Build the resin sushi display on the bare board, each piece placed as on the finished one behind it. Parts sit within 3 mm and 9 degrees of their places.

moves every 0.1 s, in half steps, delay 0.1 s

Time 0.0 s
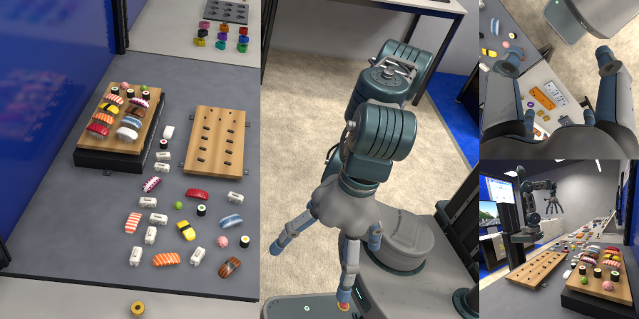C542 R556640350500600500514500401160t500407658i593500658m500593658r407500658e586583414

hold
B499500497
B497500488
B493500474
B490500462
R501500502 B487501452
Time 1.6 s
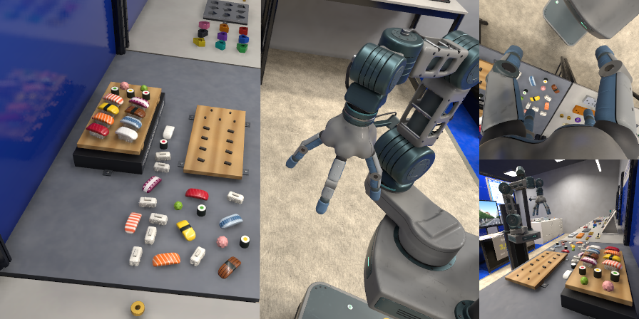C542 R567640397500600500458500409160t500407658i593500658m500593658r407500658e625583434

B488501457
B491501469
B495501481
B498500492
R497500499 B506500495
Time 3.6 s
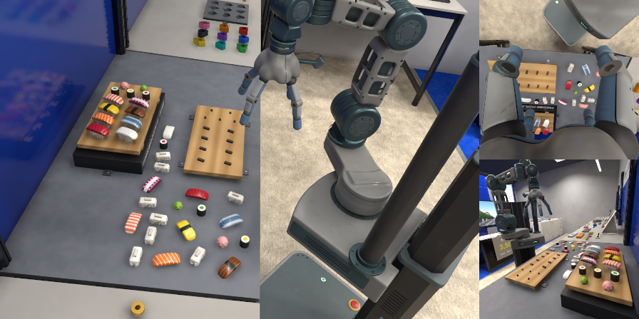C542 R535640456500600500432500427160t500407658i593500658m500593658r407500658e604583472

R498500501
hold
hold
hold
R485508492t500506500i494500500m500494500r506500500
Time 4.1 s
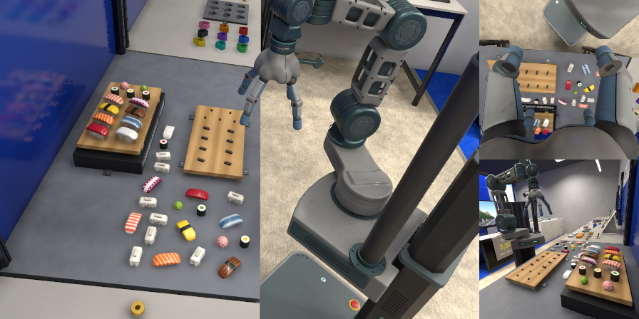C542 R535640455500600500432500427160t500407658i593500658m500593658r407500658e604583472

R470518484500502500500t500512500i488500500m500488500r512500500
R455530477t500512500
R447536471503502501500t500511499i489500499m500489499r511500499
R442542468501504502500t500511500i489500500m500489500r511500500
R437548466501504502500t500511500i489500500m500489500r511500500
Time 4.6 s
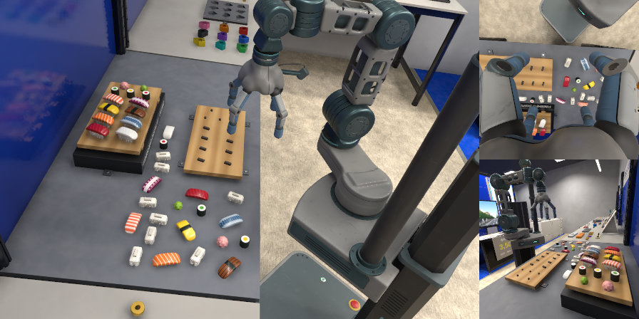C542 R525647450501600500431500428139t500421657i580500658m500580658r420500658e595583471

R435550466501504502500t500512500i488500500m500488500r512500500e436500470
R437552466501504502500t500511500i489500500m500489500r511500500
R437556466500506500500t500511500i489500500m500489500r511500500
R442556470t500512500i489500500m500489500r511500500
R442556470499504503500t500512500i489500500m500489500r511500500
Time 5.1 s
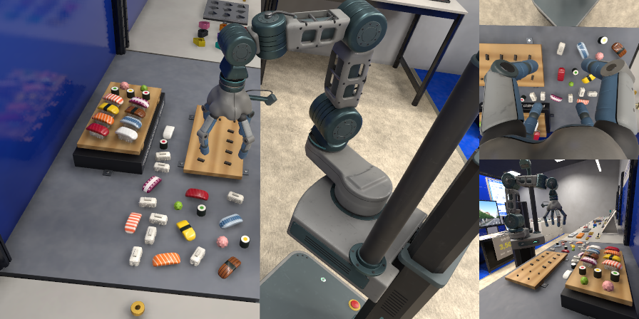C542 R508661441501600500427501431106t500439658i564500658m500564658r436500658e577583463

R442560468501506502500t500512500i488500500m500488500r512500500
R444562470501506502500t500512500i488500500m500488500r512500500
R447564471499506503500t500512500i488500500m500488500r512500500
R450566474499504503500t500512500i488500500m500488500r512500500
R453568477501504502500t500513500i487500500m500487500r513500500
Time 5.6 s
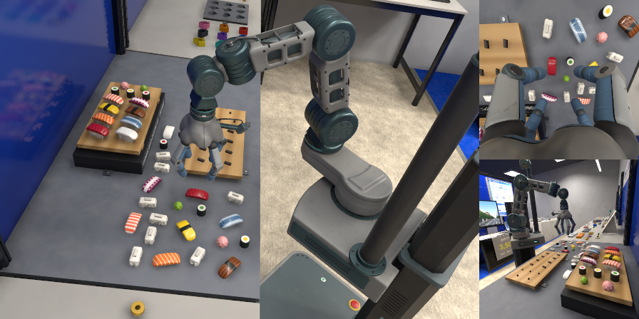C542 R493678433501600500424501435071t500457658i547500658m500547658r453500658e559587456

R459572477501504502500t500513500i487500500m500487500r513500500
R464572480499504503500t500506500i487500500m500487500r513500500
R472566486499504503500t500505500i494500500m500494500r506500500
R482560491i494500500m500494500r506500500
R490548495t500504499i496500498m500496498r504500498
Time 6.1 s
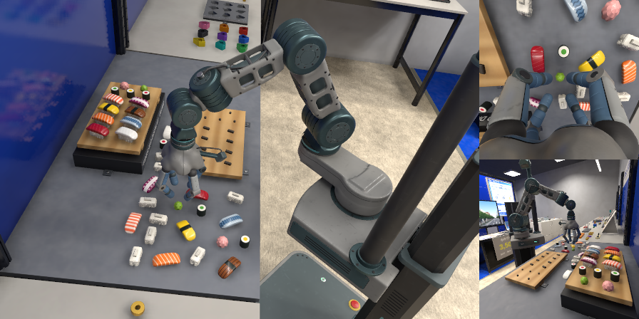C542 R483696428500600500422500437042t500471658i531500658m500531658r469500658e543594449

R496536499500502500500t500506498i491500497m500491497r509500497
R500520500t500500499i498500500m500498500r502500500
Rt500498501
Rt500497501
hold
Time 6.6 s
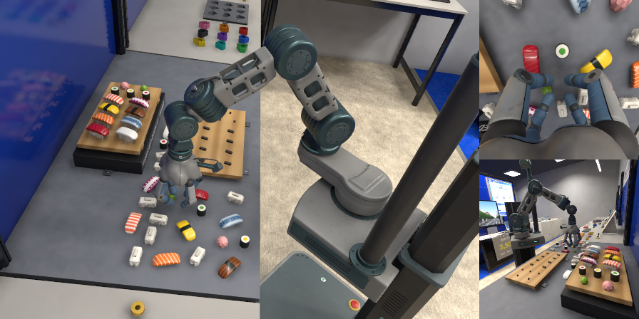C542 R483703428501600500421501438035t500473657i527500657m500527657r473500657e539597447

hold
R491492511499490503500
R483484524499480503500
R476490537500474500500
R474504538500472500500
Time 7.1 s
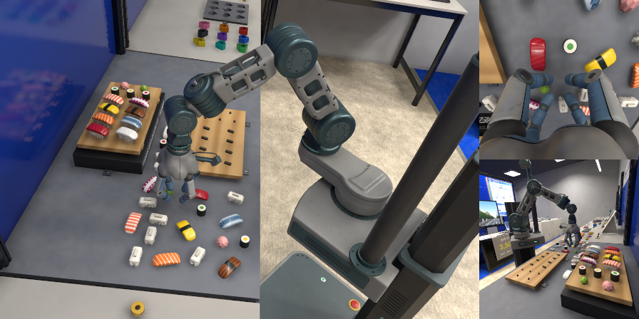C542 R480701431499600500428499431036t500472657i528500658m500528658r472500658e539597449

R480524529500476500500
R487538519500484500500
R492540509501492502500
R497534503
R503518501
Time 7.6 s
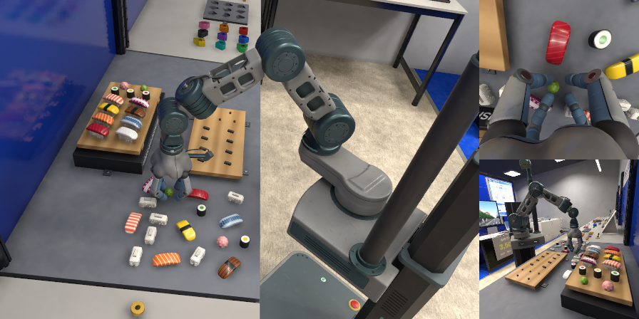C542 R476708437499600500440499420036t500472657i528500658m500528658r472500658e534601451

R502506499500500500500
R500500500
hold
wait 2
R500502500t500505500i495500500m500495500r505500500
R500506500
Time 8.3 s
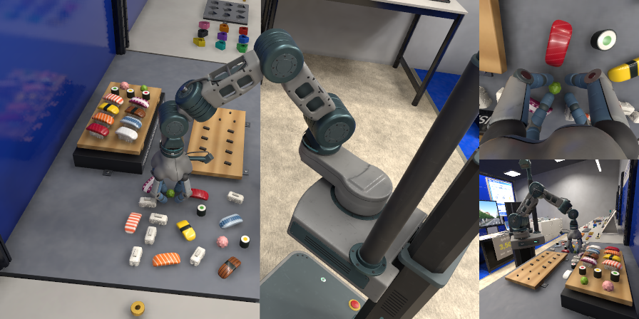C542 R476710437499600500440499420036t500472657i528500658m500528658r472500658e533602451

Rt500505500i495500500m500495500r505500500
Rt500505500i495500500m500494500r506500500
Rt500499500i495500500m500495500r501500500
Rt500499500i495500500m500495500
Ri495500500m500494500
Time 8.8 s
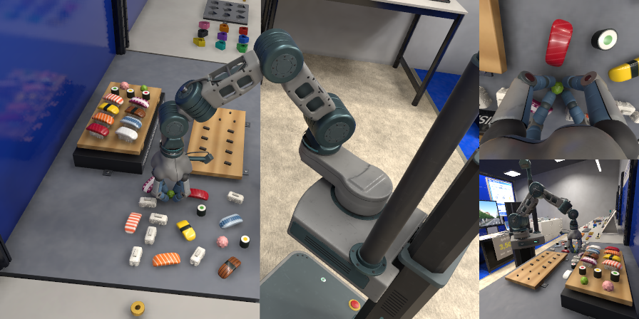C542 R476710437499600500440499420023t500477658i520500658m500520658r477500658e533602451

Ri495500500m500494500
Ri495500500m500494500
R500502500i499500500m500499500r501500500
R503486501t500503499i497500498m500496498r505500498
R504466505
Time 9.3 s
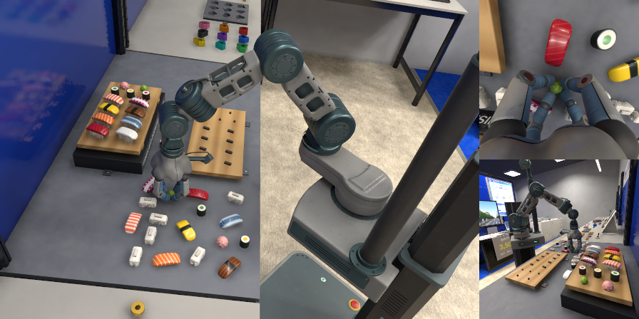C542 R476710437499600500440499420020t500476658i516500658m500515658r477500658e533602451

R510448524500506500500t500504499i496500498r505500498
R520444548500512500500
R528454573500516500500
R534466588500516500500
R539482595499518498500
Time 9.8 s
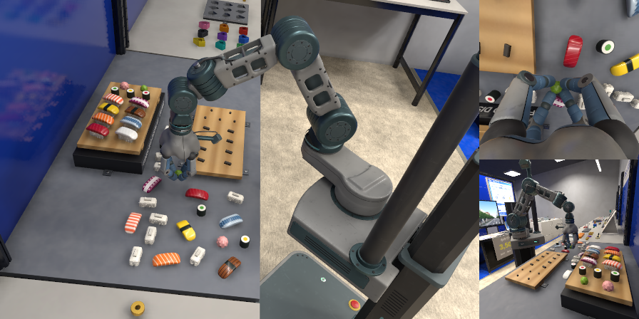C542 R481698449499600500433499426019t500477658i515500657m500515658r478500657e542596457

R539492597499520498500e539494550
R537498597500522500500
R539498597502524499500
R539500597501524497500
R537500597500524500500
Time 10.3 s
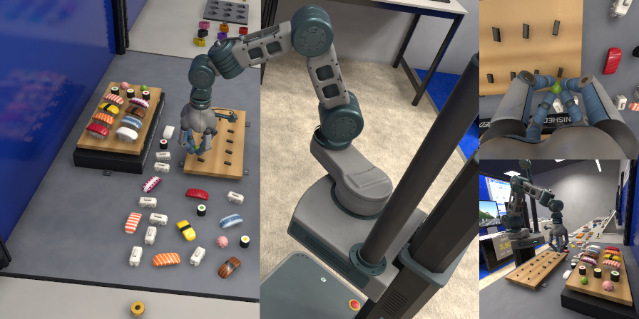C542 R491696475499600500419499441019t500477658i515500657m500515658r478500657e552593469

R540500598500524500500
R539500597500524500500
R537500597502524499500
R537500597502524499500i498499499r504499499
R539500597500524500500
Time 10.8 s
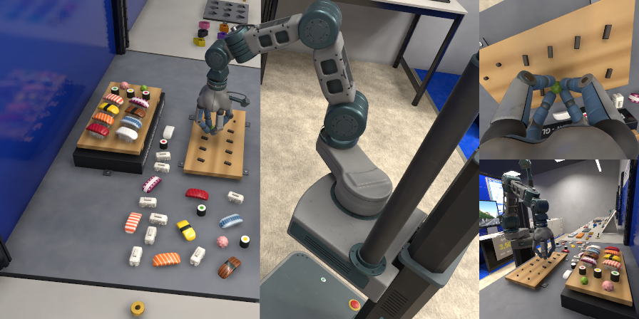C542 R502696501499600500408499460019t500477658i515500657m500515658r478500657e560593480

R539500597500522500500
R537500597500520500500
R537500595502520499500
R534504588502516499500
R530510574500512500500
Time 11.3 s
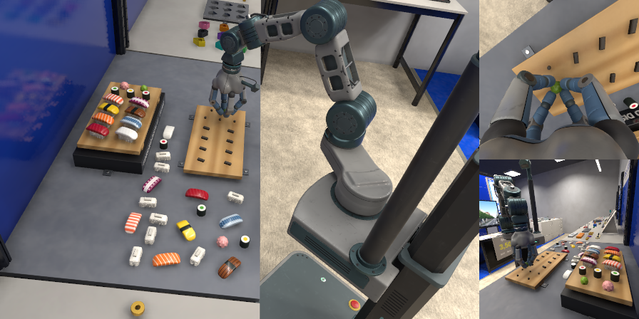C542 R512696527499600500402499479019t500477658i516500657m500515658r478500658e564595491

R522518554500508500500
R512524532502506499500
R504516513
Ri498499499r504499498
Ri498499499r504499498
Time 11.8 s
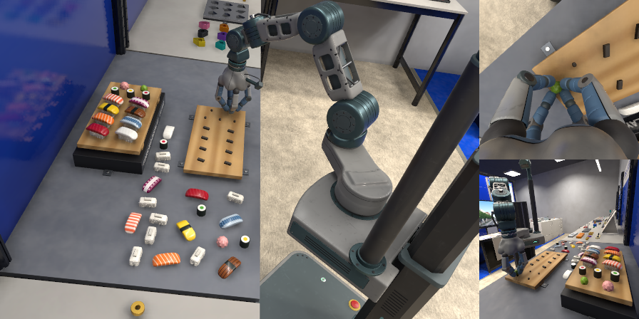C542 R516700538500600500401500485019t500477658i516500657m500515658r478500658e564599498

Rt500504498i498499499r504499498
R499500498i498499499r504499498
R498502494i498499499r504499498
R495502491i498499499r504499499
R496504493t500503499i498499499r504499499
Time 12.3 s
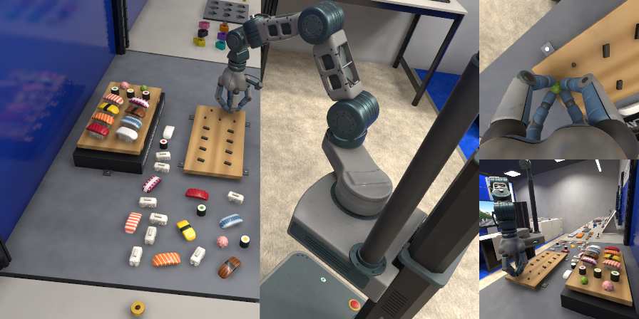C542 R516700537500600500401500485018t500477657i516500657m500515658r478500657e564598498

R497508499i498499499r504499499
R500510500i498499499r504499498
R500508500i498499499r504499498
R500508500i498499499r504499498
R500508500i498499499r504499498
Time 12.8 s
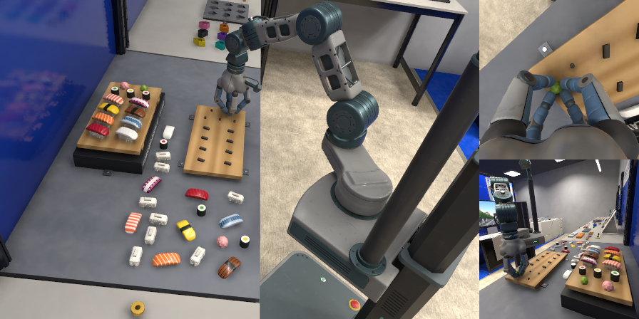C542 R515702536500600501401500485019t500477657i516500657m500515658r478500657e563599498

Ri498499499r504499498
Ri498499499r504499498
Ri498499499r504499499
Ri498499499r504499499
Rt500502499i498499499m500498499r503499499
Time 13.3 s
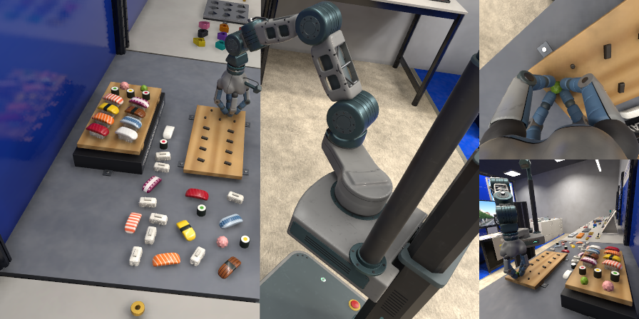C542 R515703537500600501401500485018t500477657i516500657m500515658r478500657e563599498

Rt500501500i499500500m500499500r501500500
Rt500499500i501500500m500501500r499500500
Rt500497500i504500500m500503500r497500500
R500500500t500495500i506500500m500505500r495500500
Rt500489500i514500500m500516499r489500499
Rt500493500m500514500r493500500
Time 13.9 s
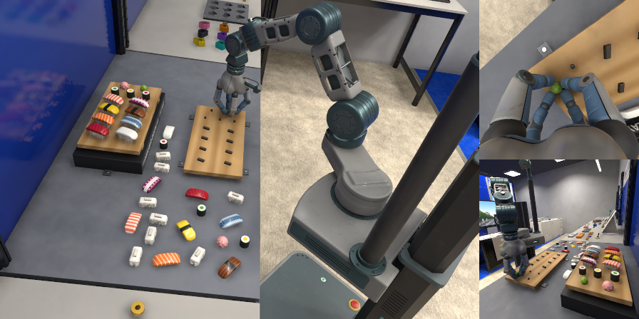C542 R515703536500600501401500485024t500475657i518500657m500517658r476500658e563599498

Rt500498500m500510500r496500500
Rm500504500
Rr501500500
R500496500
R501478496
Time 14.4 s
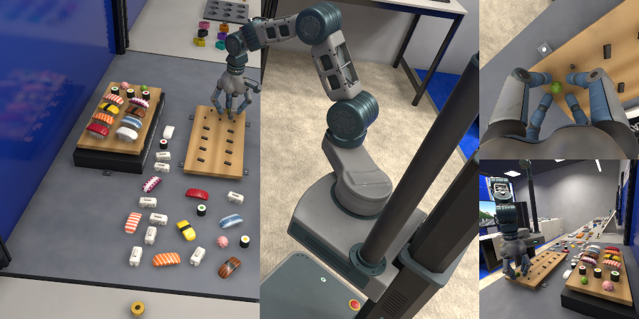C542 R515703536500600500401500485042t500469658i530500657m500530658r469500658e563599498

R500460487
R500462454498498501500
R500476420498496501500e525474460
R498490402500496500500
R501496397500496500500
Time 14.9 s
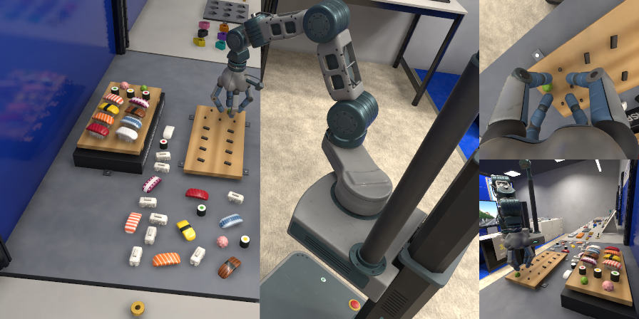C542 R515696527499600500401499483042t500470658i531500657m500531658r470500658e567594492

R500500395500494500500
R500500395
R500500395497494499500
R497500394497494499500
R497500394499494498500
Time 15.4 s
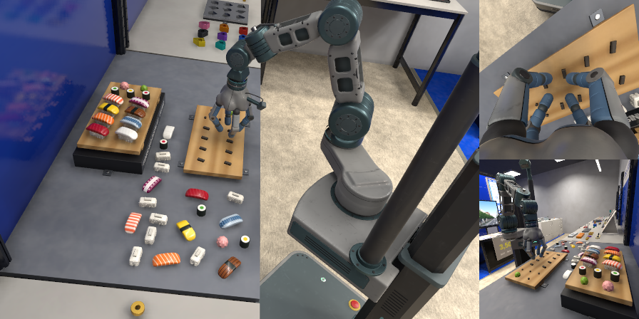C542 R515695499499600501402499479042t500470658i531500657m500531658r470500658e571588479

R500500395500494500500
R500500395498492501500
R500498395497492499500
R498500396499494498500
R498500396500494500500
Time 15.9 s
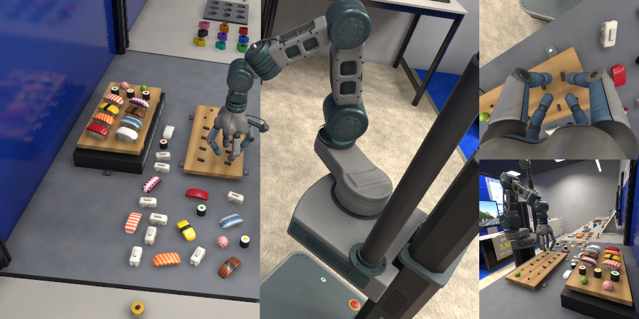C542 R515695470499600500404500473042t500470658i531500657m500531658r470500658e572586469

R500500395498494501500
R500500395497494499500
R500500395499492498500
R498500396500492500500
R500500395498494501500
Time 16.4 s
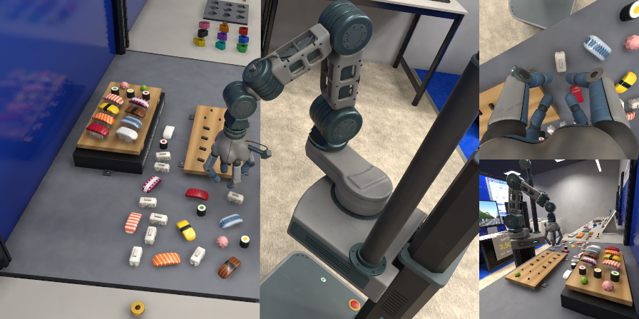C542 R515695442500600501405500467042t500470658i531500657m500531658r470500658e568585460

R500500395498494501500
R498502396
R499506398499496498500
R500514408499494498500
R500522422
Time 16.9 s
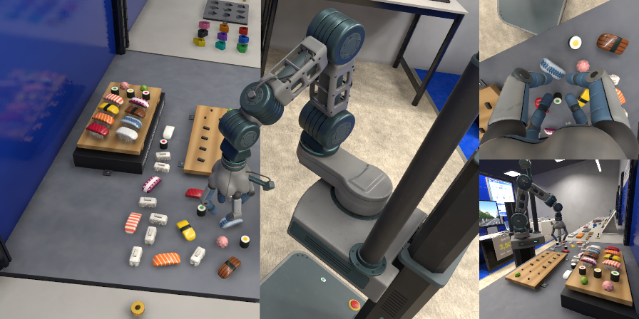C542 R515696414500600501407500463042t500470658i531500657m500531658r470500658e560586447

R499528446498498501500
R500530466498498501500
R500520485
hold
hold
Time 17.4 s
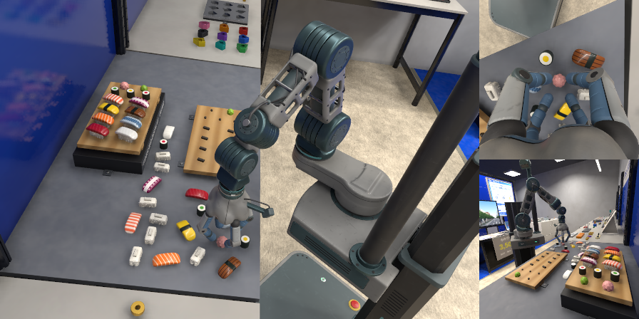C542 R515703400500600501408501461042t500470658i531500657m500531658r470500658e553589437

hold
R501516502e499510503
R501530502e489514493
R501534504
R500528500
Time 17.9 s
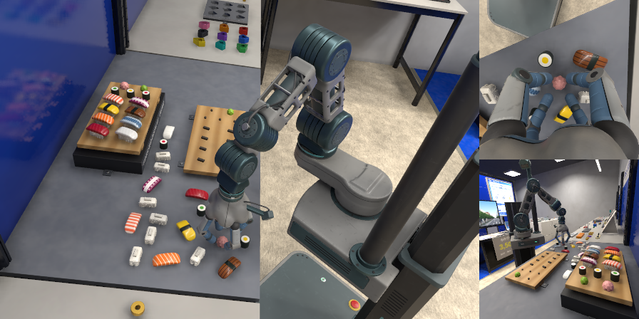C542 R515706401500600500408500461042t500470658i531500657m500531658r470500658e552591436

R500516500
R501504502499500503500
hold
hold
R500504500t500505500i495500500m500495500r505500500
